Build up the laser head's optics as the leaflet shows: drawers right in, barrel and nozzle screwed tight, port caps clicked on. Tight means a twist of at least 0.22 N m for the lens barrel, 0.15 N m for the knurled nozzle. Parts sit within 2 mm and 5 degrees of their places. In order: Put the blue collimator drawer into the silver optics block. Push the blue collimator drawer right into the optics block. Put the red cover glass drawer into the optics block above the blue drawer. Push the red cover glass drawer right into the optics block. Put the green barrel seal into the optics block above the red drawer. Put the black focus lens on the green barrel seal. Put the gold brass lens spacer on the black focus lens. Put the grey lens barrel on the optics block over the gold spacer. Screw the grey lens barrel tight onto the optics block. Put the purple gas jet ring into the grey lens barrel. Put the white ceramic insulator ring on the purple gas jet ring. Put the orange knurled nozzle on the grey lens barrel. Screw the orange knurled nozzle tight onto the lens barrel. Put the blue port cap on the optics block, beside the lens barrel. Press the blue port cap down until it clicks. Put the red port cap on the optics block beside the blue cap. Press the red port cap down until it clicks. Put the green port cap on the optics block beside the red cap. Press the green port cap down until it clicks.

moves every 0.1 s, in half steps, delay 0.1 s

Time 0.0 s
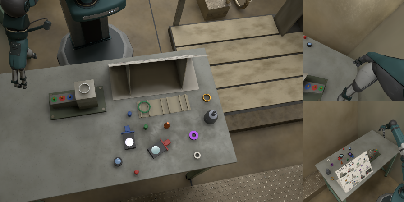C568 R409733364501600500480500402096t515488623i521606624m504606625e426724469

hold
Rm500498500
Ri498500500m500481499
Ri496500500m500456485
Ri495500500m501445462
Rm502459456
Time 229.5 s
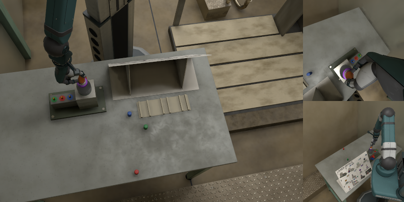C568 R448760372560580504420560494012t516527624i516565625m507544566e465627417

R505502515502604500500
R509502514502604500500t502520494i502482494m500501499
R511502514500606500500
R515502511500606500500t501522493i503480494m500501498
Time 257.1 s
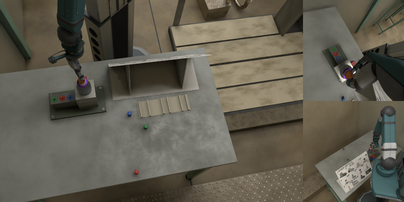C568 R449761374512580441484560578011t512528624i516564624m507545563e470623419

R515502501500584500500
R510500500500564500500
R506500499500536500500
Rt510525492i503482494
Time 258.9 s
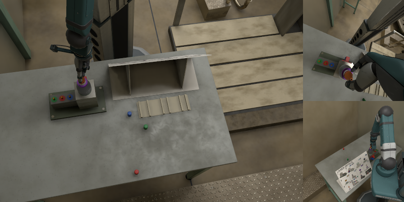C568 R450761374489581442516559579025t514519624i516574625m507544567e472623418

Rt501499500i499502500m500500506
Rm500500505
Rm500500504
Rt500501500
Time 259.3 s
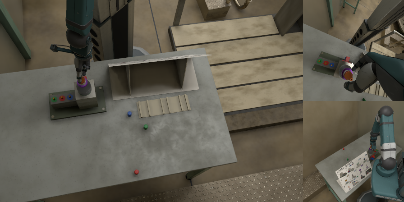C568 R450761374489580442516559579025t515519624i515574625m507544573e472623418

hold
Rt500499500i500502500
R498498500496492501500t500498500
R496498501493480504500
R496498501491466506500
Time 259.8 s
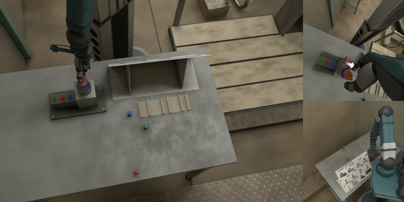C568 R450760374491579440512561578027t515518624i515576625m507544574e472622418

R494500501487450509500
R492502502486436513500
R492502502486424519500
R492502500486418523500
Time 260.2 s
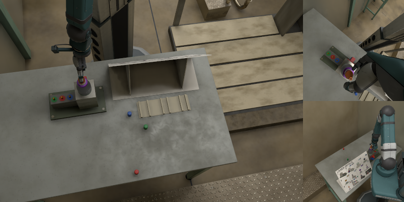C568 R449761374515573433468568566028t515517624i515576625m507544574e470622420

R493502497488416529500
R495502495490416533500
R495502495493418534500
R495502495495420538500
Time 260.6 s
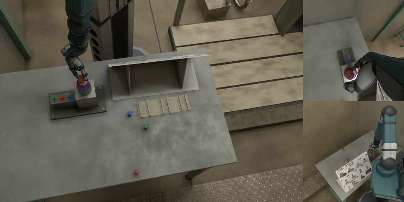C568 R449761373538575445422557525028t515517624i515576625m507544574e468623421

R499502494498422539500
R501502494500422541500
R503502493501422545500
R505502493501428545500
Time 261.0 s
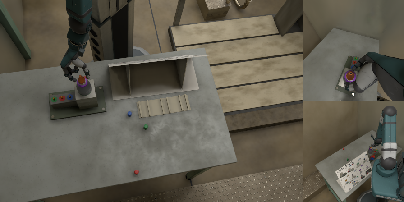C568 R449762373538587469409530472028t515517624i515576625m507544574e467624420

R505502495502434542500
R507504496504444538500
R507506496502454532500
R505506497503466524500
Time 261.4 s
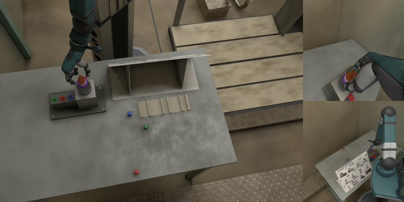C568 R449763372523596483422508438028t515517624i515576625m507544574e467625418

R504504497501478516500
R502502498500488508500
R502502500501496504500
hold
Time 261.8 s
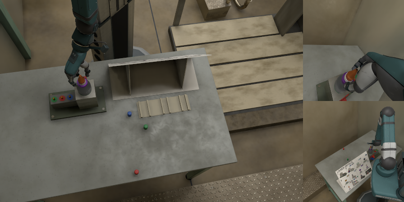C568 R449764372514598487431500427028t515517624i515576625m507544574e467626417

R500500500500500500500
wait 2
Rt500505500i499496500
hold
Rt500505500i500496500
Rt500504500i500496500
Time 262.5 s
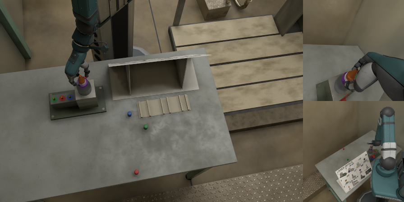C568 R449764372514598487431500427021t515522624i515572625m507544574e467626417

Rt500504500i500496500
Ri500496500
Rt500504500i500496500
Rt500504500i500496500
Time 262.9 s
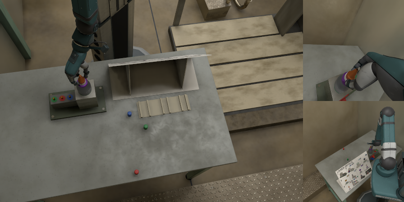C568 R449764372514598487431500427013t515527624i515567625m507544574e467626417

Rt500504500i500496500
Rt500501500i500499500
Rt501510497i502490497m500500499
Rt502520493i504480493m500500497
Rt502526490i504475490
R500500500497506496500t502525491m500500497
R500498500493510493500m500500497
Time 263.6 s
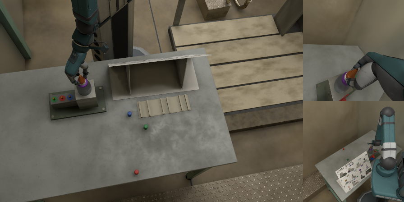C568 R449764372515598485429500430010t515530624i515565624m507544570e467627417

R500498502490514492500m500500497
R498500502488518490500m500500497
R499500504485524487500
R499500504483526485500m500500497
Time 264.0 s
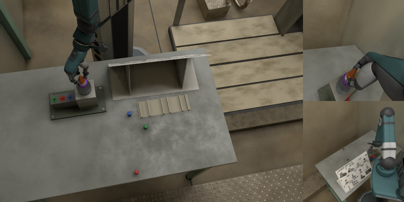C568 R449764372519595475420500439009t513530624i515565625m507544567e466628416

R499502504479526486500
R497502507477526488500t507524491m500500497
R497502507479522488500
R499502506482520489500
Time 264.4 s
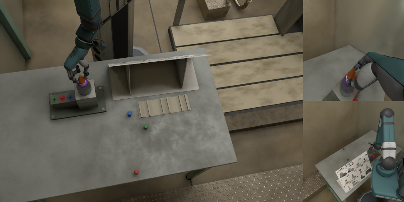C568 R449764372522586455410500457009t510531623i515565625m507544564e464632414

R499502506482516493500t509524492m500501499
R497502507485512495500
R497502505489510496500
R499502504493506497500t510523492i504476491
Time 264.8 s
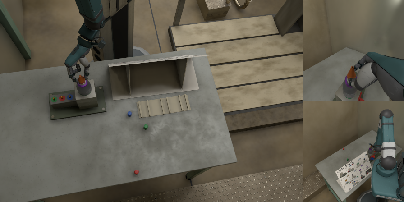C568 R449764372521581445407500463009t510531623i515565625m507545563e462635412

R499502504496504499500
hold
Rt511523492
hold
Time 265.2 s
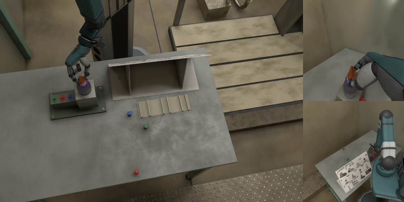C568 R449764372521580443406500465009t511531623i515566625m507545563e462636411

R496500503t507515495i502484495
Rt501504499i501496499
Rt499499500i500502500
Rt500497500i500503500
Rt501492500i500506500m500500501
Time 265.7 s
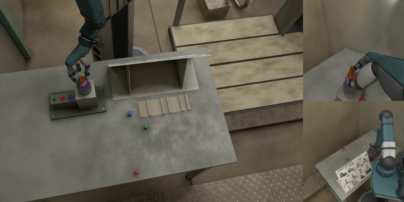C568 R449764373521580443406500465012t511529623i515568625m507545563e462636411

Rt503487500i500511500m500499505
Rt503490501i500507500m499499506
R500500500m499500506
Rm500500506
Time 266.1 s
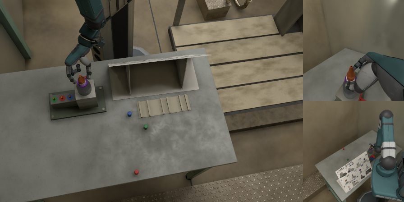C568 R449764373521580443406500465028t514518624i515577625m506544568e462636411

Rt501500500m500499505
hold
Rm500500502
hold
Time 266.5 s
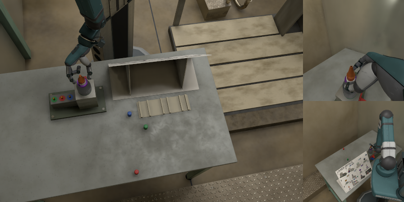C568 R449764373521580443406500465028t515517624i515577625m506544574e462636411

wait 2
R500498500
R500484500
R500466498
R499446496502498500500
R498430490507494503500
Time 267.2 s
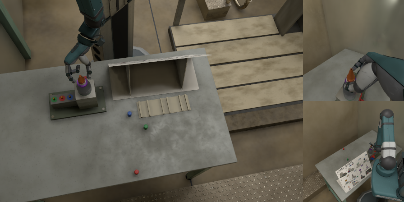C568 R449757372521580444406500465028t515517624i515577625m506544574e464629416

R489424474516484509500
R481426455525476513500
R480436451527472515500
R483450456525474513500
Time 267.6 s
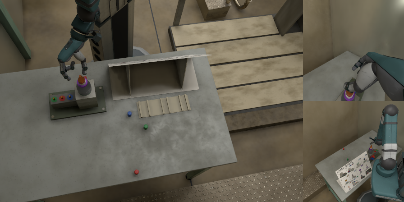C568 R445742365521589461413499450028t515517624i515577625m506544574e473614429

R487464466518480509500
R491474477511486506500
R496486489507494503500
hold
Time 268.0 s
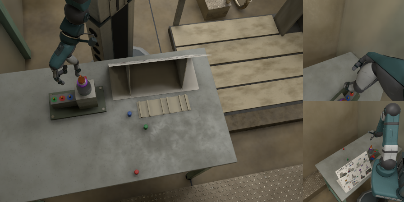C568 R443736360520594472419500441028t515517624i515577625m506544574e475611432

R500500500500500500500
hold
B500500501
B500500505
B500500513
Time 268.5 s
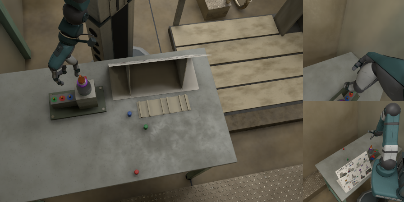C568 R444736360520594473420500440028t515517624i515577625m506544574e476611432

B500500523
B500500533
R502500500 B500500542
B500500550
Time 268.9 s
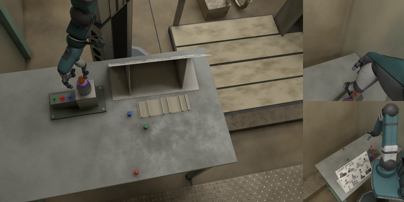C568 R458736356523594475427500432028t515517624i515577625m506544574e480611431

B500500557
B500500563
R502500500 B500500568
B500500573
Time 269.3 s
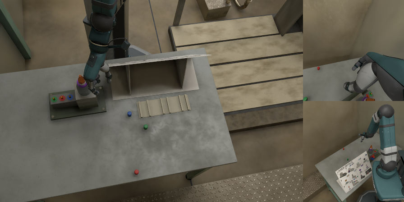C568 R480736353527594479439500420028t515517624i515577625m506544574e490611431

B500500577
B500500579
B500500580
B500500580
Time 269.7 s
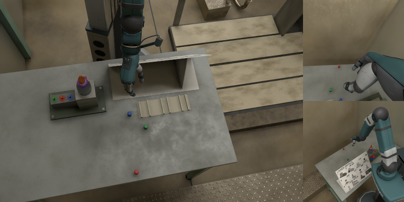C568 R515736356532594487463500407028t515517624i515577625m506544574e502612433

B500500579
B500500577
B500500573
B500500568
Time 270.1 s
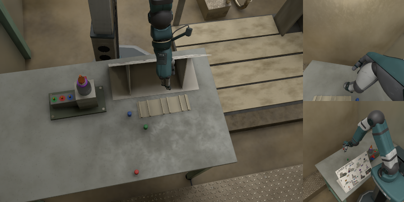C568 R544736366534594495485500401028t515517624i515577625m506544574e513612438

B500500562
R500500500 B500500556
B500500548
B500500540
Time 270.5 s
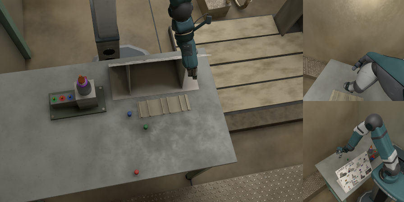C568 R562736376534594501501500400028t515517624i515577625m506544574e521612444

R500500500 B500500531
B500500522
B500500513
R499500499 B499500504
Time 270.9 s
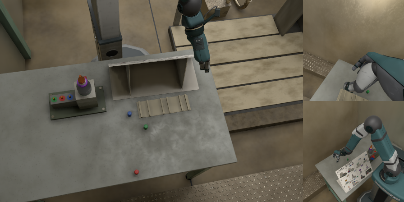C568 R568736381534594503507500400028t515517624i515577625m506544574e523612446

B491500500
B479500499
B467500499
B457500499
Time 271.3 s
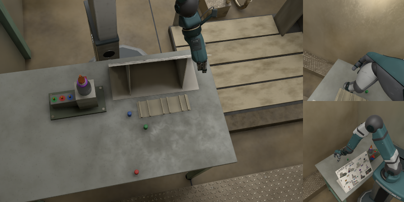C568 R557736377534594502507500400028t515517624i515577625m506544574e515612444

B448500499
B442500499
B438500499
B436500499
